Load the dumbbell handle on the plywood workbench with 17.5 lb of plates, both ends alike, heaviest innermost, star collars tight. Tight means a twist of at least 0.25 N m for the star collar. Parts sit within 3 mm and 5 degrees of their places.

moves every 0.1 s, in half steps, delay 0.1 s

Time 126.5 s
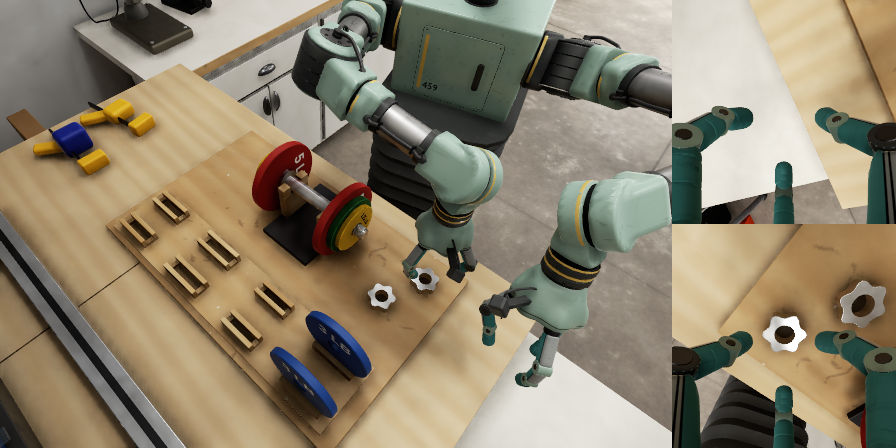C554 R548664351500600500413500549063t500460647i534520647m466520647e500594402 L569646303486593465422512562063t500540647i534480646m466480647e640583355

R497554501
R499546502
R499540504
R500528504
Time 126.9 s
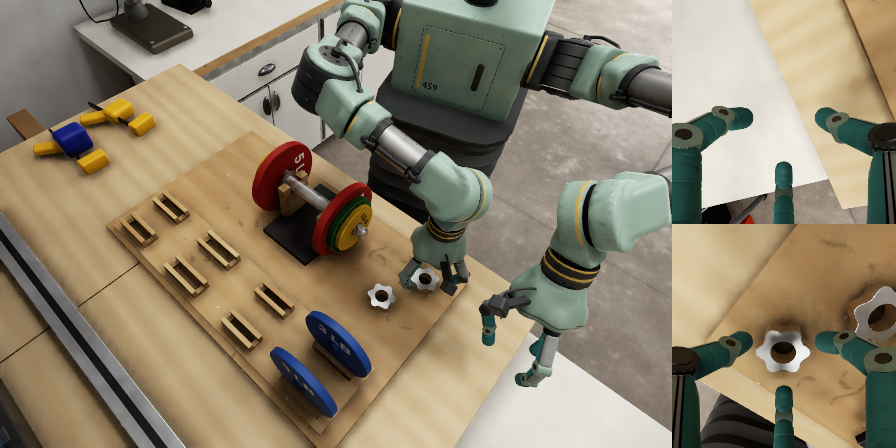C554 R548674351500600500413500549063t500460647i534520647m466520647e499600400 L569646303486593465423512562063t500540647i534480646m466480647e640583355

R499516504
hold
hold
R499498504
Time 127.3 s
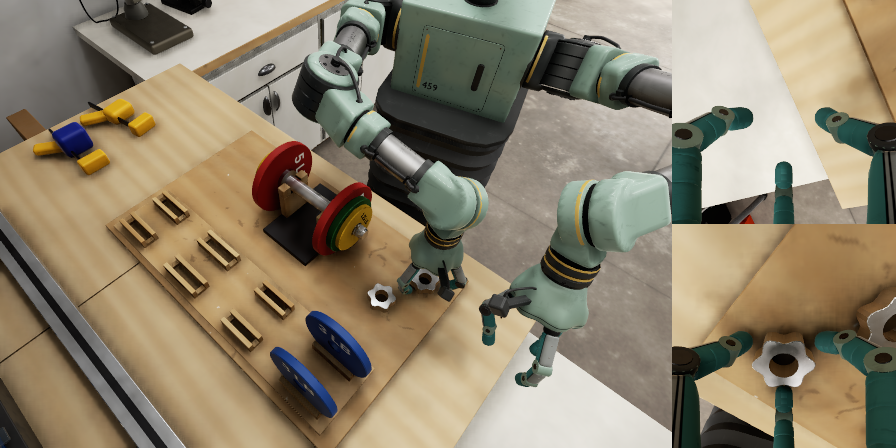C554 R548678351500600500413500549063t500460647i534520647m466520647e499603400 L569646303486593465422512562063t500540647i534480646m466480647e640583355

Rt500509500i492496500m508496500
Rt500503499i496498499m504498499
Rt500512496i484491495m516491495
Rt500522492i473484488m527484488
Rt500529488i467481481m533481481
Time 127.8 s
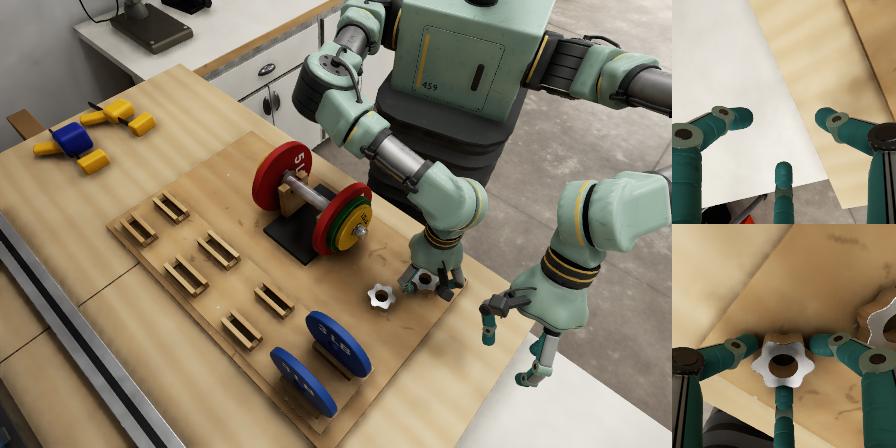C554 R548678351500600500413500549050t500466646i528517646m472517646e499603400 L569646303486593465422512562063t500540647i534480646m466480647e640583355

Rt500527489i469482482m531482483
hold
Ri469481482
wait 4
R500496504
hold
hold
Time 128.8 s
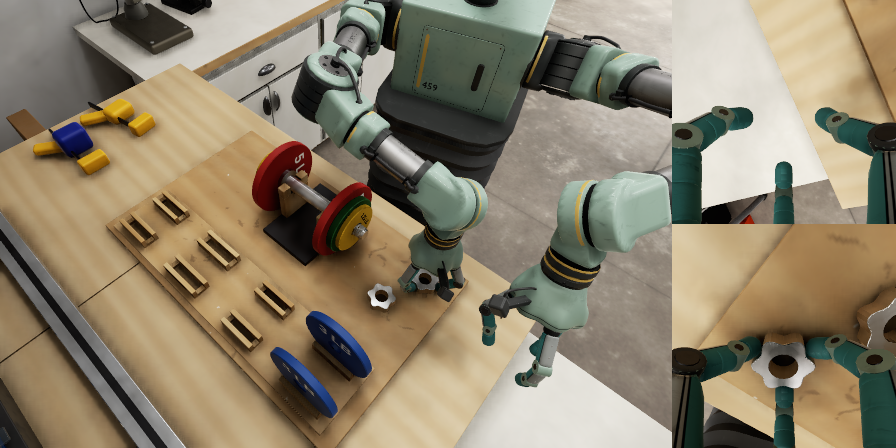C554 R548679351500600500413500549045t500469645i526516645m474515645e499603400 L569646303486593465422512562063t500540647i534480646m466480647e640583355

Re501512498
R501496503e494534498
Re491556496
Re491568496
Re492566499
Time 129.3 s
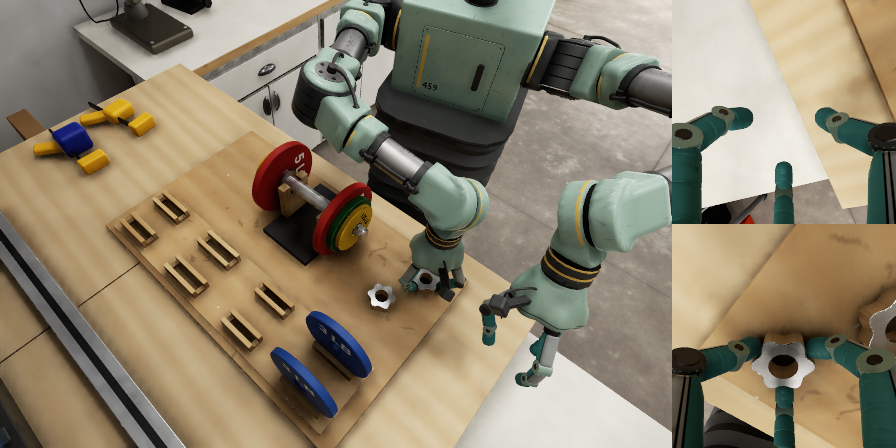C554 R548678351500600500413500549045t500469645i526516645m474515645e497610399 L569646303486593465422512562063t500540647i534480646m466480647e640583355

Re497562497
Re503562499 Le493502497
R500492504e507556499
R499466504
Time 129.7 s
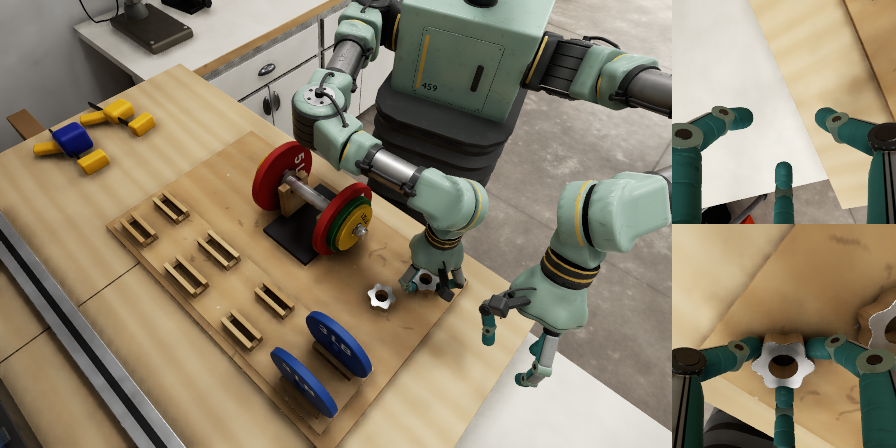C554 R548678350500600500413500549045t500469645i526516645m474515645e496618399 L569646303486593465422512562063t500540647i534480646m466480647e640583355

R499432504i470480483
R499398504 L499498504501500498500
R500380504
R497370507499500497500
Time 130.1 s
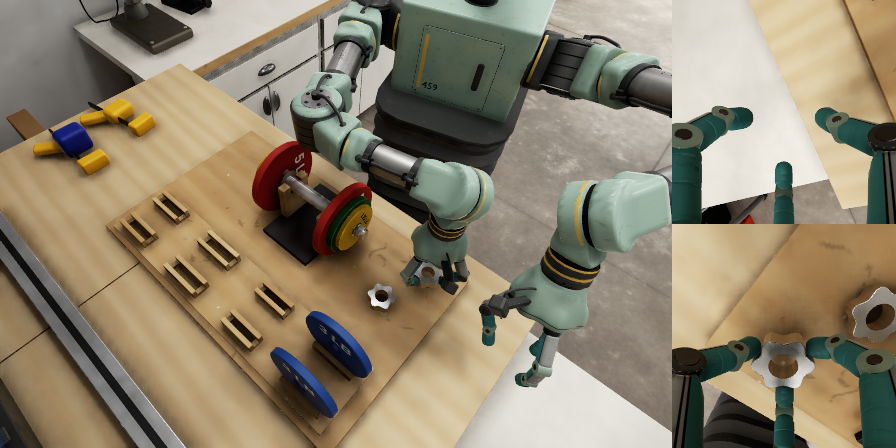C554 R548670350500600500413500549045t500468645i526515645m475515645e497617399 L569646303486593465423512562063t500540647i534480646m466480647e640582355

R488370513497500497500
R467376528489496489500
R443384546479490483500e406466546
R412402570468484472500
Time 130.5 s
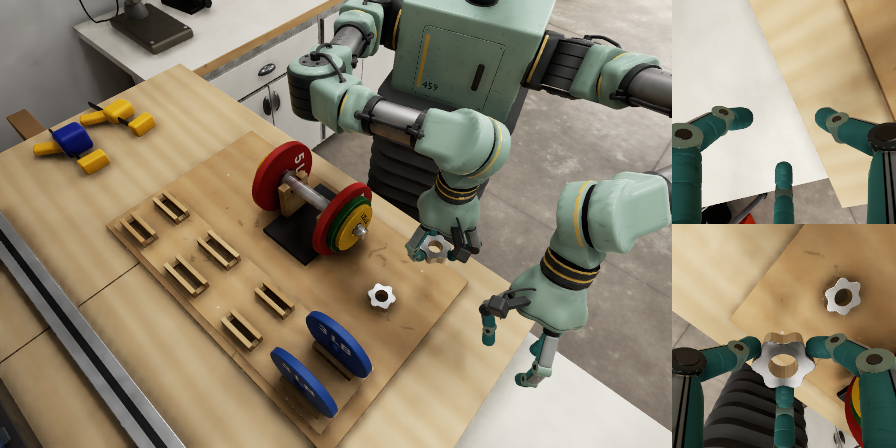C554 R547648352502600498413503549045t500468645i527515645m475515645e495601401 L569646303487593465423512562063t500540647i534480646m466480647e640582355

R390422585460482467500 L494498509
R376440595455480462500 L474504526505502498500
R374452600455480462500 L448516550510504496500
R374460600455480462500e356596655 L418530575519504490500
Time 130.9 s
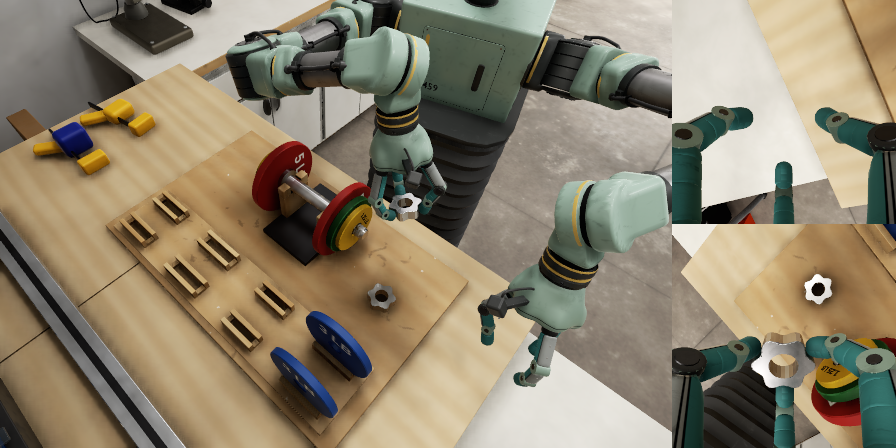C554 R527631366525593474412533533045t500468645i527515645m475515645e459609424 L567647305487593467423511563063t500540647i534480646m466480647e637582354

R374466600456480465500e378604669 L401538592523506490500
R372474599455482467500e407612674 L391542601527506487500
R370480599456484470500e428608685 L387544604527506487500
R372488599457486472500 L387542604527506487500
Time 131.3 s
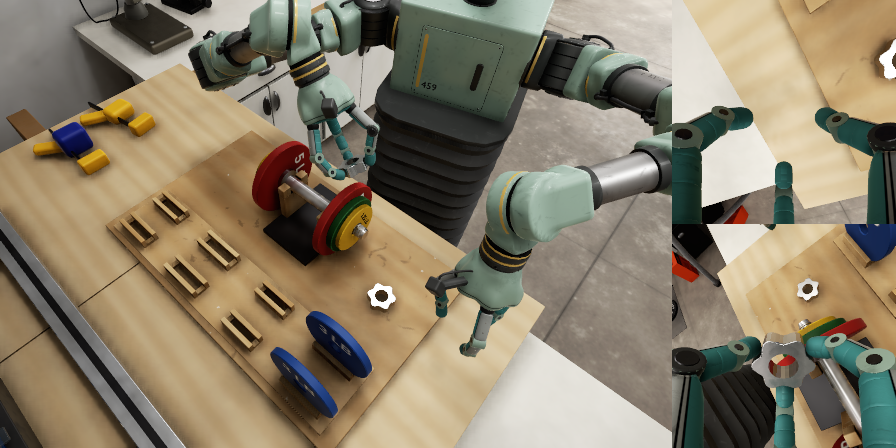C554 R508626380545578456418555513045t500469645i527515645m475516645e443622446 L552653318491597479425508566063t500540647i534480646m466480647e623583353

R374492600459488473500 L393542601526506489500
R377496597460488475500 L409536588523506492500
R383498593460490475500 L426528572519504495500
R399508580463492479500e514512663 L456518545512502496500
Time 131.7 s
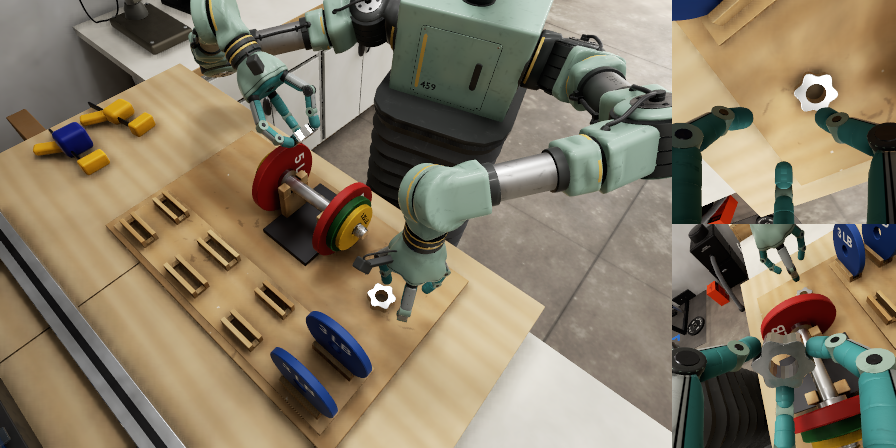C554 R485624397561556443428569491045t500469645i527515645m475516645e435637482 L532661336498600494428503570063t500540647i534480646m466480647e601587354

R420518565468494483500e518488639 L480508522
R433528553474494485500i469481482m529481483e520486607
R440538547474494485500e524520570
R445564545472496484500e533570546
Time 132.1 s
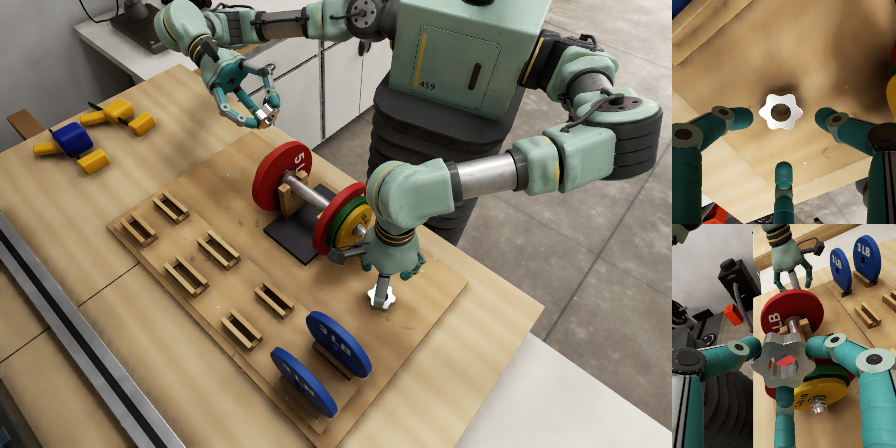C554 R468626410569536437438573473045t500469645i527515645m475515645e438637509 L526663342500600500429500570063t500540647i534480646m466480647e594589355

R448592544468496483500e544606530
R454620540466496482500e555630513
R462636535466496482500e559630498
R487626516472498484500
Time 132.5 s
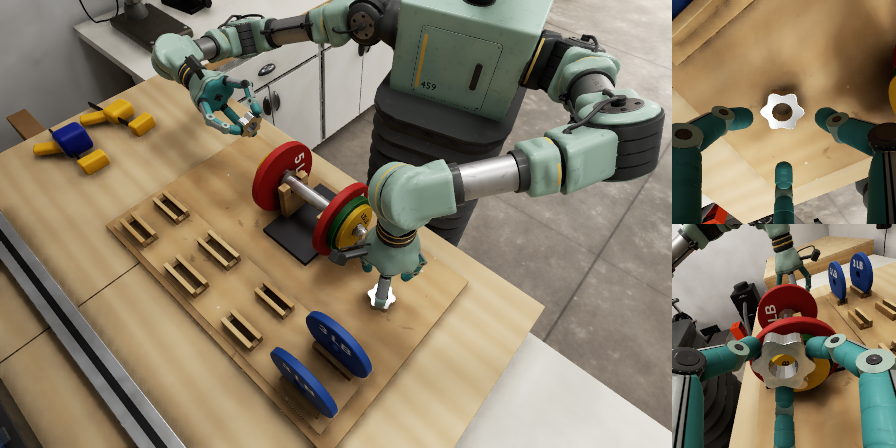C554 R458640417573516433446573458045t500468645i526516645m475515645e445651516 L526663342500600500429500570063t500540647i534480646m466480647e594590355

R516596493479498487500
R536554476
R543522468
R534502475
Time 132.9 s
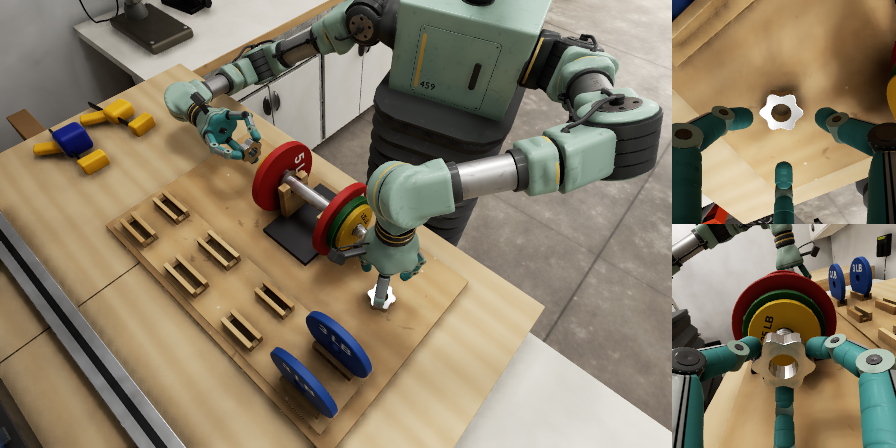C554 R457658417574500433452570447045t500469645i526516645m475515645e454668514 L526663342500600500429500570063t500540647i534480646m466480647e594589355

R520496487 L504498501
R508496497500500500500
hold
hold
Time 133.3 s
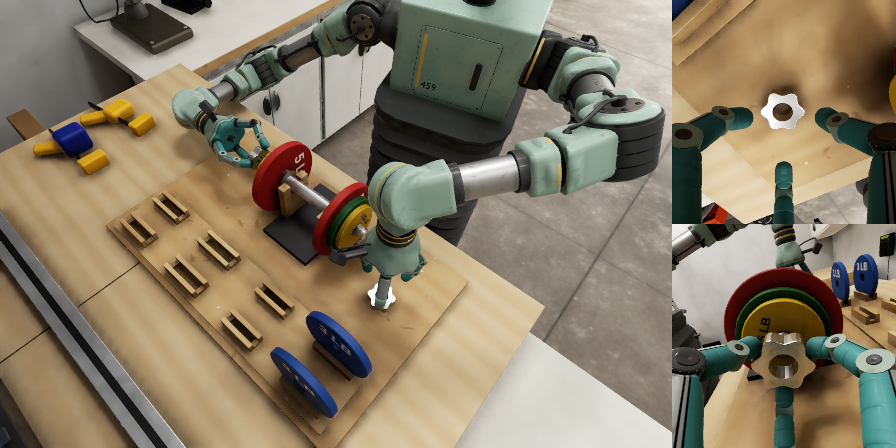C554 R461659414574500433452570447045t500468645i526516645m475515645e454670512 L526663341500600500429500570063t500540647i534480646m466480647e594589355

hold
hold
hold
R506496500 L507498499
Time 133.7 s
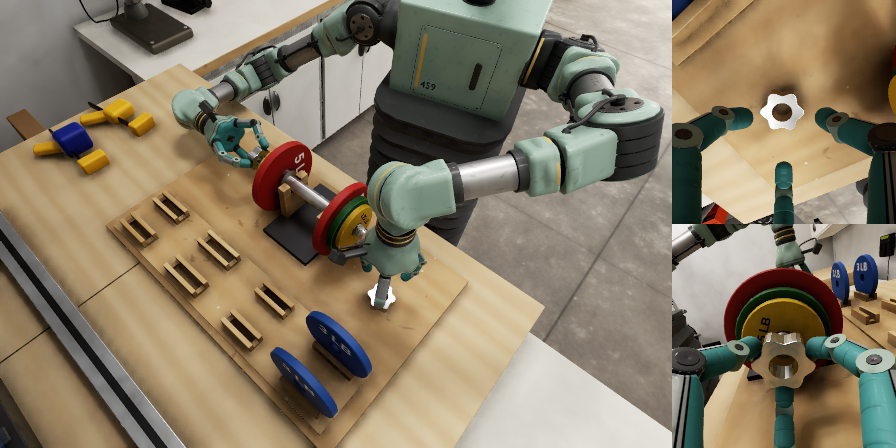C554 R461659414574500433452570447045t500468645i526516645m475515645e454671512 L526663342500600500429500570063t500540647i534480646m466480647e594589355

R509498499 L510498497
L510498496
hold
R504496501
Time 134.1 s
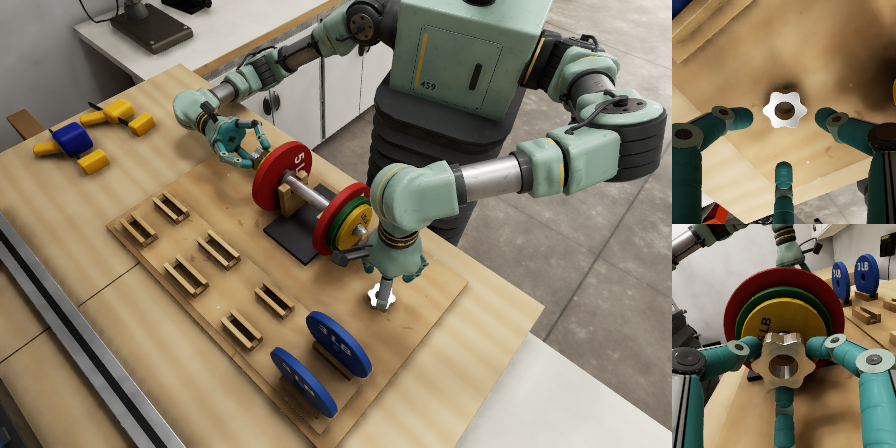C554 R462659413574500433452570447045t500468645i526516645m475515645e455671512 L527663341500600500429500570063t500540647i534480646m466480647e595590355

hold
hold
L501522503500502500500
L500544504
L500558504
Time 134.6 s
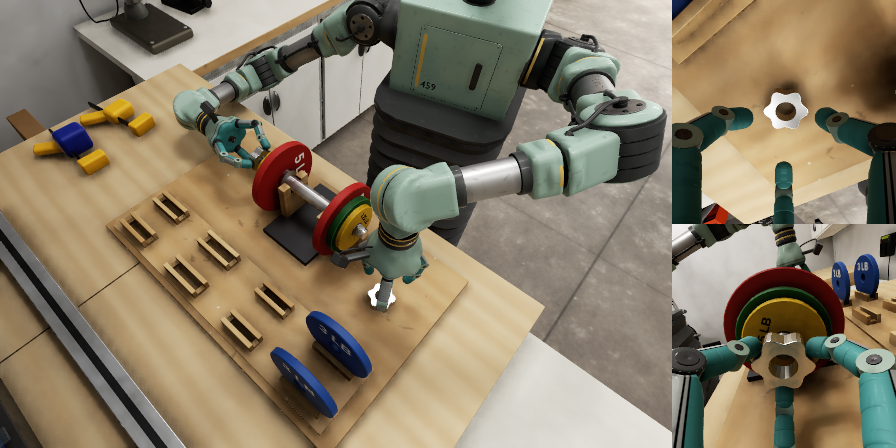C554 R462659413574500433452570447045t500468645i526516645m475515645e455671512 L527665341500600500429500571063t500540647i534480646m466480647e595590354

L501552503
L504546501
L504540501
L504528501
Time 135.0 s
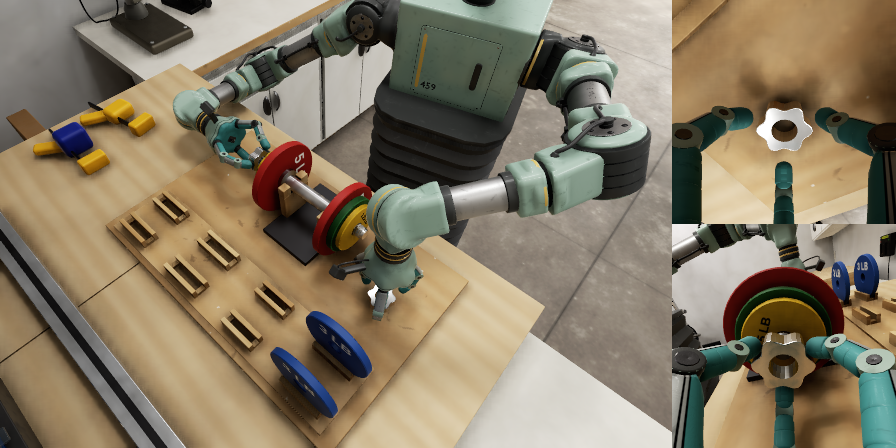C554 R462659413574500433452570447045t500468645i526516645m475515645e455671512 L526675341500600500430500571063t500540647i534480646m466480647e594596353

L504516501
hold
hold
hold
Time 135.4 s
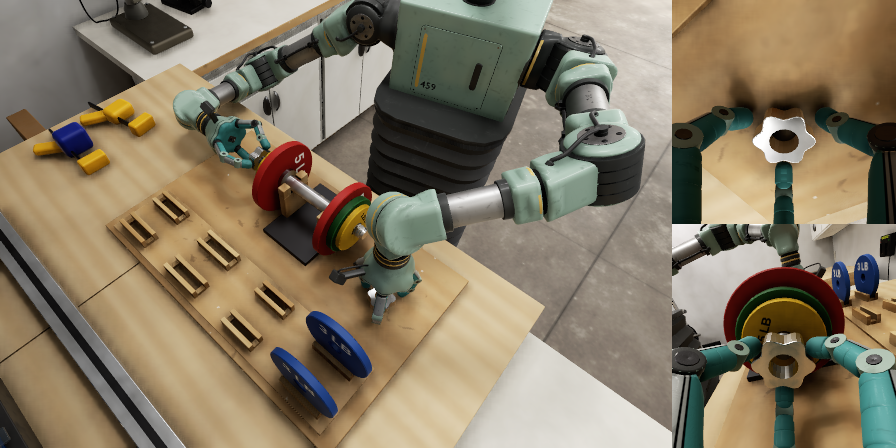C554 R462659413574500433452570447045t500468645i526516645m475515645e455671512 L526678341500600500430500571063t500540647i534480646m466480647e593599352

Lt500495500i497502500m504502500
Lt500488500i490506500m510506500
Lt500493498i492505498m509505498
Lt500497500i498501500m502501500
Lt500496499i496502499m504502499
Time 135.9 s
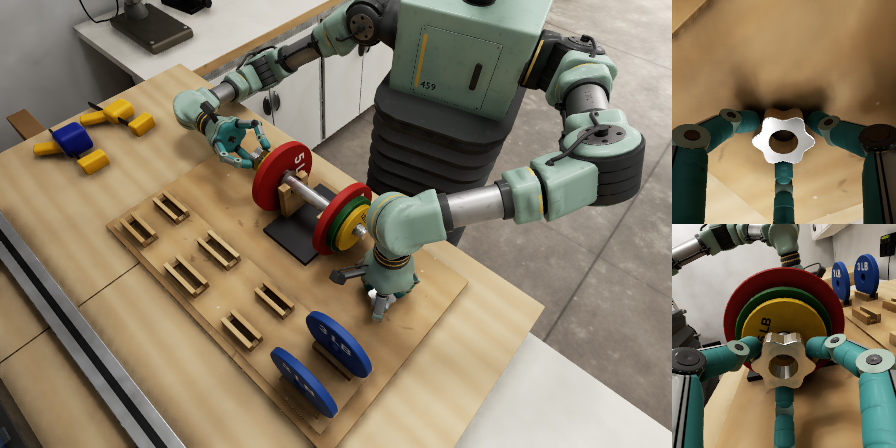C554 R462659413574500433452570447045t500468645i526516645m475515645e455671512 L526678341500600500430500571049t500533646i529484646m472484646e593599352

Lt500484495i483510494m517510494
Lt500474490i471517486m529517485
Lt500471486i466520480m533520480
Lt500472487
Ri470480482m529481483
hold
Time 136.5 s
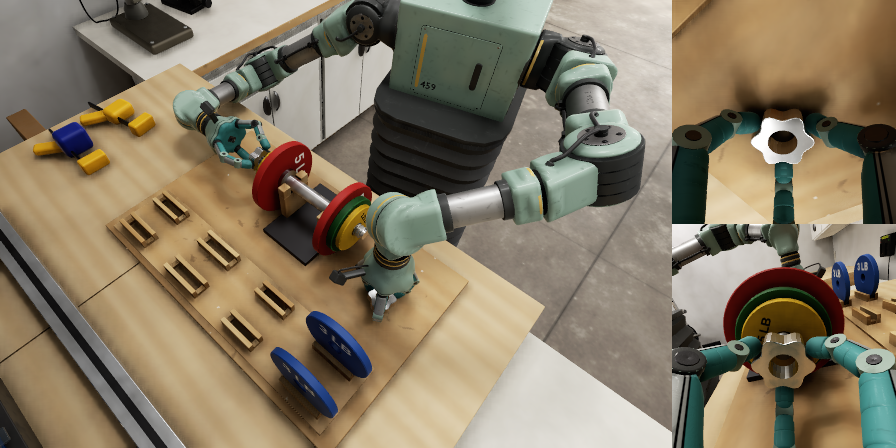C554 R462659413574500433452570447045t500468645i526515645m475515645e455671512 L526678341500600500430500571045t500530646i527484646m474485646e593599352

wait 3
L503494503
hold
hold
L503472503508496501500
L502452505516490502500
L504446506531480504500
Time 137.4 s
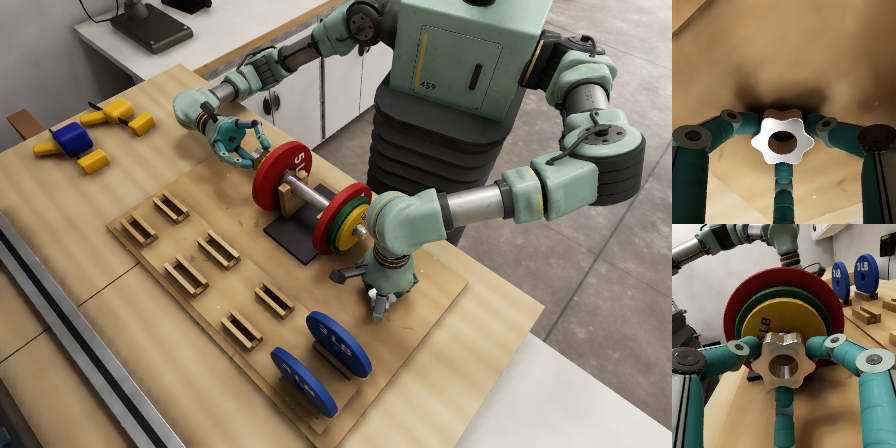C554 R462659413574500433452570447045t500468645i526515645m475515645e455671512 L526676341500600502429499570045t500530646i527484646m474485646e594597353

L506460511543472506500i467521481m533518481
L506474511551468507500
L506480511553466508500
L506484511553466506500
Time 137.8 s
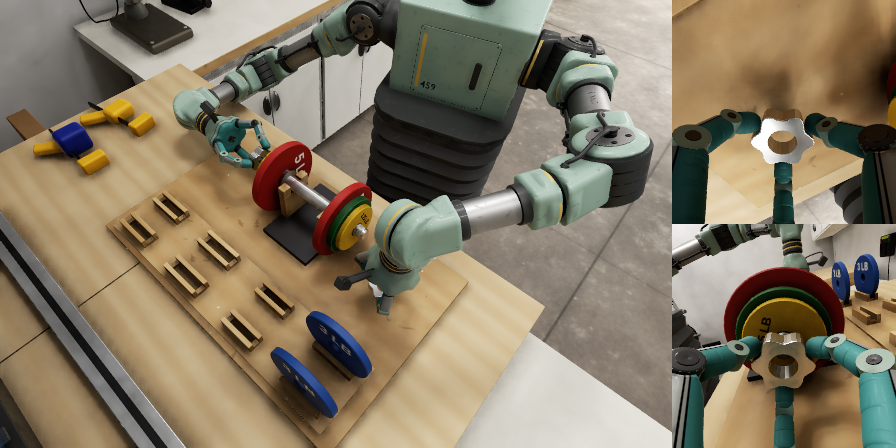C554 R462659413574500433452570447045t500468645i526515645m475515645e455671512 L526669344494596527419480555045t500530646i528484646m474484646e596601351

L508486512553466506500
L507486514553466506500
L507484514553464506500
L507486514553464506500
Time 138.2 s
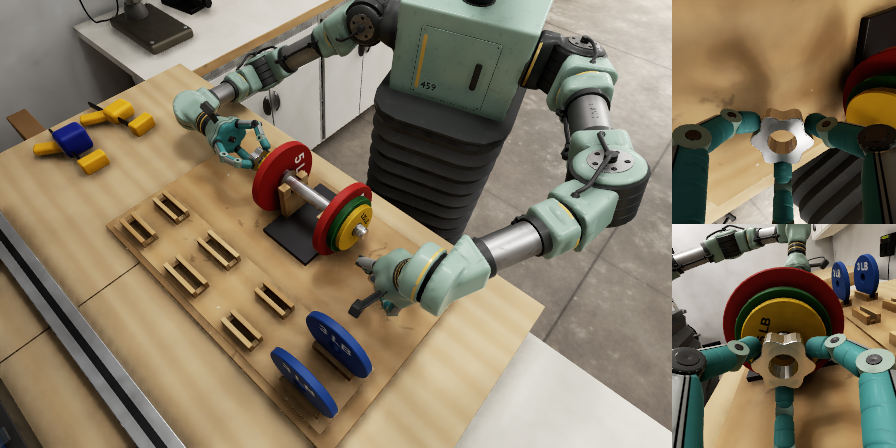C554 R462659413574500433452570447045t500468645i526515645m475515645e455671512 L526667346484585551412464531045t500530646i528484646m475484646e598608349

L509486514553464506500
L509488514552466506500
L509488516552466506500
L509488516553466506500
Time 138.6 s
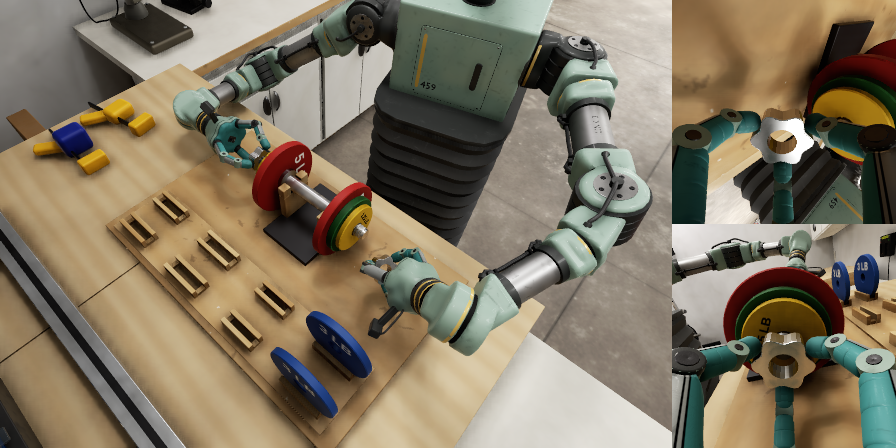C554 R462659413574500433452570447045t500468645i526515645m475515645e455671512 L527665348467564570410456498045t500530646i528484646m475484646e604617348

L509488516553464508500
L508486518553466506500
L508486518553466506500i466520480m531520481
L508486518553466506500e560560507
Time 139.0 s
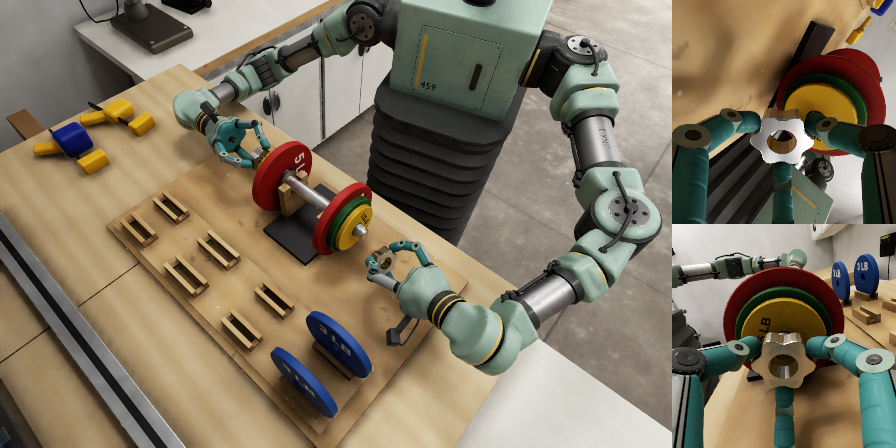C554 R462659413574500433452570447045t500468645i526515645m475515645e455671512 L527662351449538577416458465045t500530646i528484646m475484646e613628347

L508488518553464508500e567560510
L504488521549466507500e564556513
L498490525545470505500e550554514
L485490531531480504500e526538510
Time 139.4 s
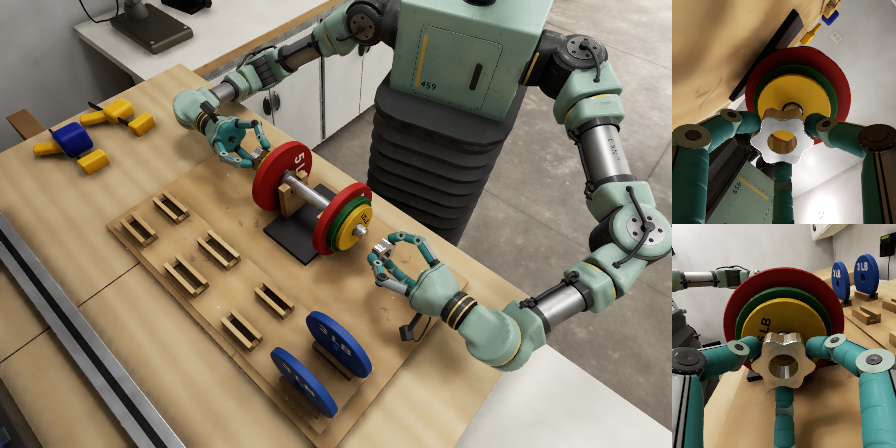C554 R462659413574500433452570447045t500468645i526515645m475515645e455671512 L527660354432511573428471437045t500530646i528484646m475484646e625638348

L476492533516490502500
L479494526506496502500
hold
hold
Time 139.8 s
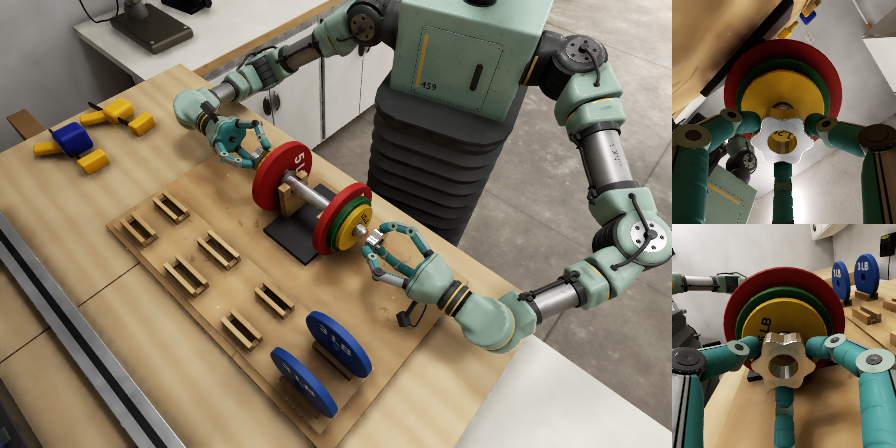C554 R462659413574500433452570447045t500468645i526515645m475515645e455671512 L523659359426500567434480427045t500530646i528484646m475484646e629643350

hold
Ri470479482m528481484
hold
hold
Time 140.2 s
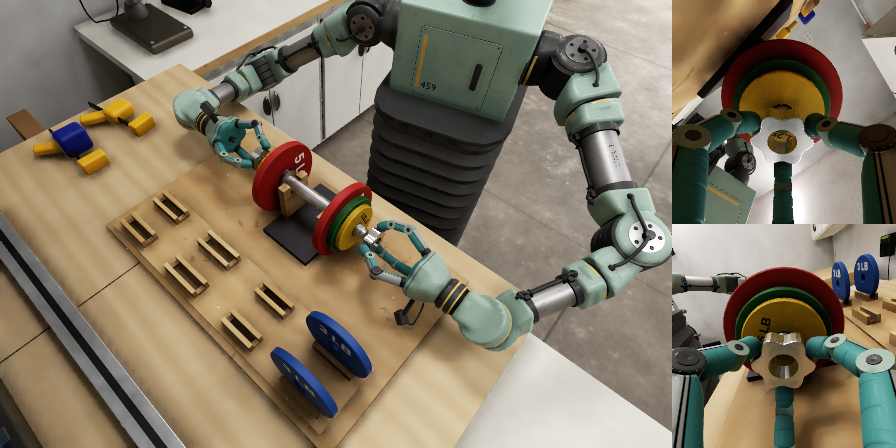C554 R462659413574500433452570447045t500468645i526515645m475515645e455671512 L523659359426499567435480427045t500530646i528484646m475484646e629643350

hold
L501498503
hold
L504498501
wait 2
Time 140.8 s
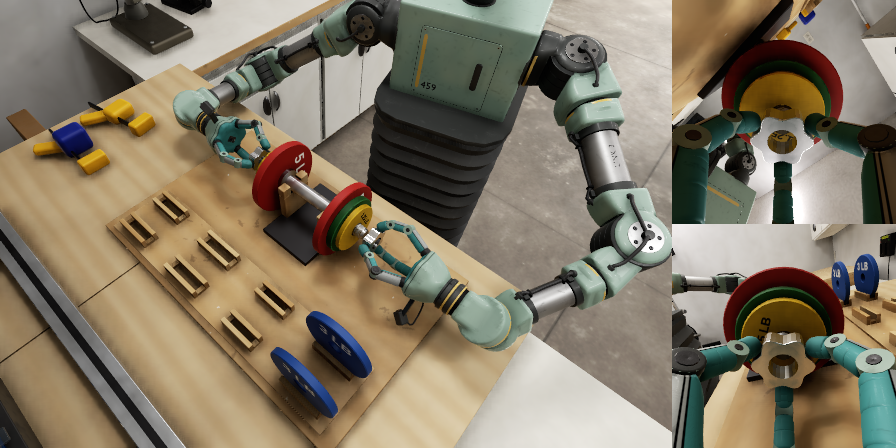C554 R462659413574500433452570447045t500468645i526515645m474515645e455671512 L522659359426499567435479427045t500530646i528484646m475484646e629644350

Re494492498
Re488480504
Re481466510
hold
Lt501474488i465520479m531520481
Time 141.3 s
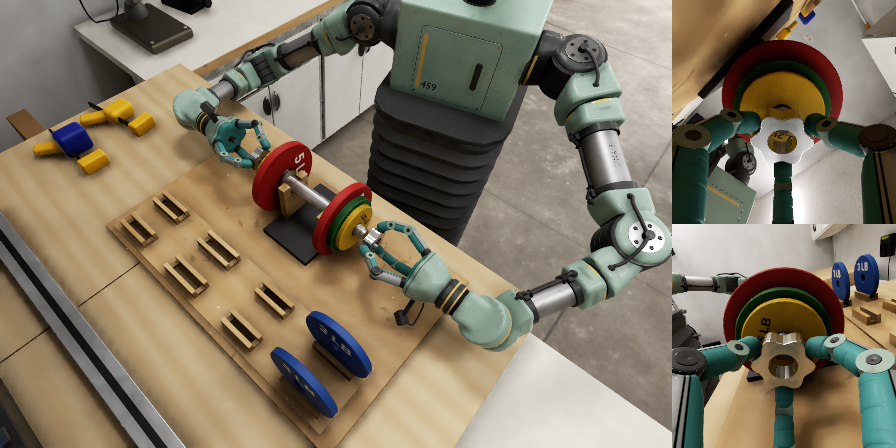C554 R462659413574500433452570447045t500468645i526515645m474515645e453668514 L522659359426500567435479427045t500530646i528484646m475484646e629643350

hold
hold
R507498499 L500496504
R510498496497498501500 L500496506498500499500
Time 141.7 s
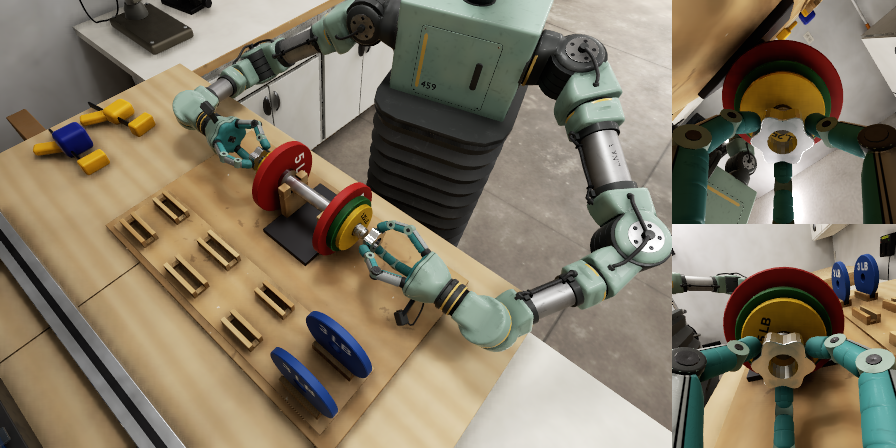C554 R462659413574500433452570447045t500468645i526515645m474515645e452666514 L522659359426500567435479427045t500530646i528484646m475484646e629643350

R513498494 L496496509
R513496494 L496496511
R514496493 L494496510
R512496492 L494496510
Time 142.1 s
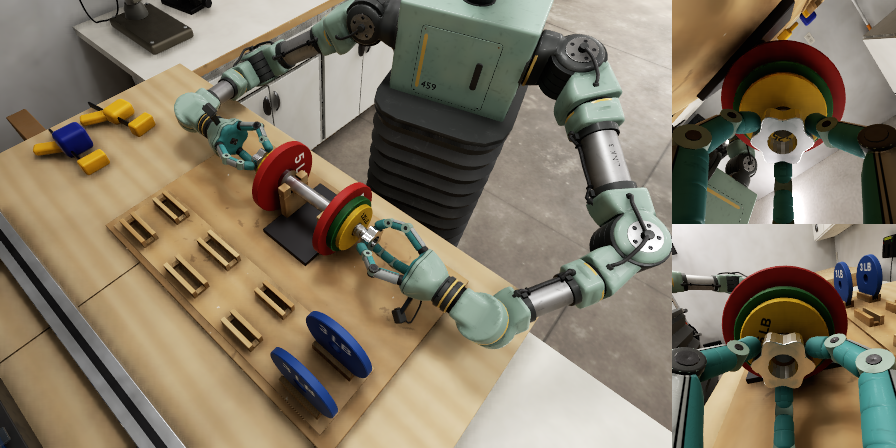C554 R463659412575500434452569446045t500468645i526515645m474515645e453667513 L521659360426500567435479427045t500530646i528484646m475484646e628643350

R510496496 L497496507
R510496497506500496500e494494498 L500496504495500507500
R510496497536500469500 L500496504466500532500
R510496497570500438500 L500496506432500563500
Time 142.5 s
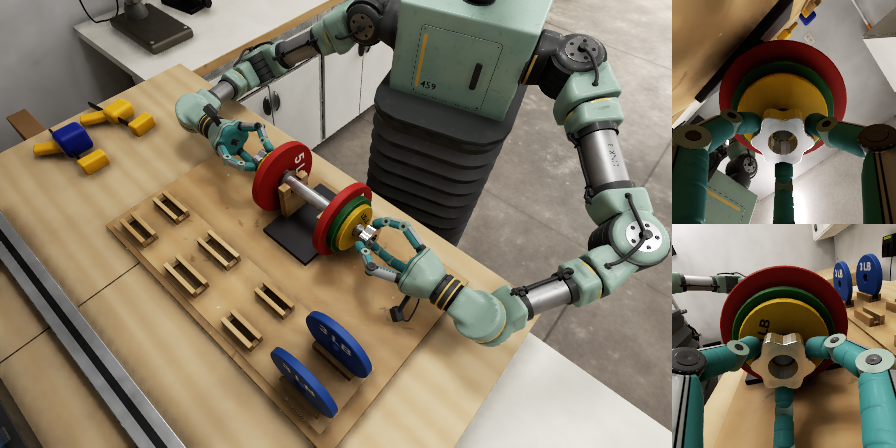C554 R464659412575500434453571447045t500468645i526515645m474515645e453667513 L520659361426500567435477428045t500530646i527484646m474485646e628643350

R510496497595500413500 L500496506405500587500
R510496497604500406500 L500496506397502596500e490538513
R510496496605500404500 L500496506394502598500
R509496495605500404500 L498496506394500598500
